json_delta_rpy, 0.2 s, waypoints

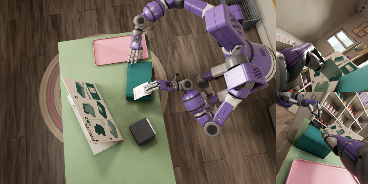R 618 -163 859, 13 34 -93, 34 87 36, 28, tips 56 104 74, 27 144 97, 4 150 106, -17 145 97. L 591 113 966, 91 1 -41, -41 0 -91, 0, tips 15 -41 124, 21 -52 126, 4 -54 125, -12 -47 121. Base. Camera 706 690 2435, -4 -36 -93, -99 15 -2

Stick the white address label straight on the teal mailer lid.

{"right": {"position": {"x": 0.0, "y": -0.1, "z": -0.2}, "grip": 0.30, "thumb": {"thumb_x": 0.0, "thumb_y": 0.0, "thumb_z": 0.1}, "index": {"index_x": 0.0, "index_y": -0.1, "index_z": 0.1}, "middle": {"middle_x": 0.0, "middle_y": 3.1, "middle_z": -4.0}, "ring": {"ring_x": 0.0, "ring_y": -0.1, "ring_z": 0.1}}, "left": {"position": {"x": 2.2, "y": -47.3, "z": -3.0}, "rotation": {"roll": -0.5, "pitch": 0.1, "yaw": -5.5}, "thumb": {"thumb_x": 1.0, "thumb_y": -7.8, "thumb_z": -2.6}, "index": {"index_x": -1.2, "index_y": 5.6, "index_z": -2.3}, "middle": {"middle_x": 0.2, "middle_y": 2.4, "middle_z": -1.0}, "ring": {"ring_x": 0.1, "ring_y": 0.2, "ring_z": -0.1}}, "base": {"forward": 0.1, "left": -0.2, "turn_left": 0.0}}
